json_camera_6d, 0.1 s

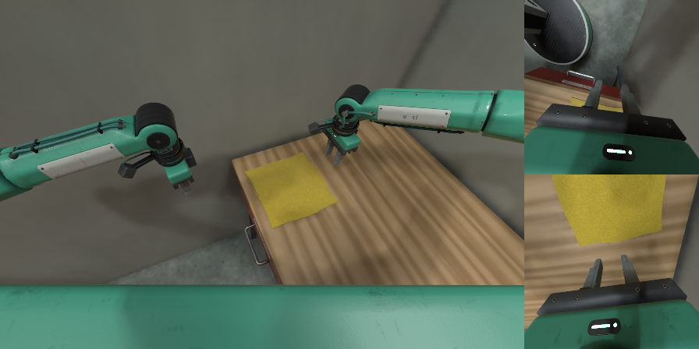R 228 -58 746, 1 58 82, -39 -75 53, 36. L -203 29 614, 0 58 81, -48 -71 51, 36. Base. Head 0 54. Camera 1511, 0 -58 -82
{"right": {"position": [0.228, -0.058, 0.746], "rotation": [-0.920, 0.323, -0.222, -0.391, -0.751, 0.532], "gripper": 0.036}, "left": {"position": [-0.203, 0.029, 0.614], "rotation": [-0.876, 0.393, -0.278, -0.482, -0.713, 0.510], "gripper": 0.036}, "base": [0.000, 0.000, 0.000], "head": [0.002, 0.950]}

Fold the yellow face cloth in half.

{"right": {"position": [0.216, -0.067, 0.759], "rotation": [-0.920, 0.323, -0.222, -0.392, -0.752, 0.530], "gripper": 0.036}, "left": {"position": [-0.175, 0.016, 0.641], "rotation": [-0.889, 0.375, -0.263, -0.458, -0.725, 0.515], "gripper": 0.036}, "base": [0.000, 0.000, 0.000], "head": [0.001, 0.950]}
